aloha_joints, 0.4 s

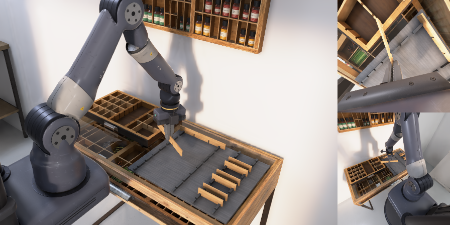R joints 9 47 93 -1 40 -70, 492 -72 66, -1 -1 -100, 88 -48 0, 3. Torso joints 506. Base. Camera -343 -670 780, 70 50 -51, 60 -80 3
[0.159, 0.816, 1.625, -0.018, 0.705, -1.219, 0.03, 0.506, 0.000, 0.000, 0.000]

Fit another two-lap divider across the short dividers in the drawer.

[0.068, 0.848, 1.553, -0.007, 0.746, -0.839, 0.00, 0.506, 0.000, 0.000, 0.000]
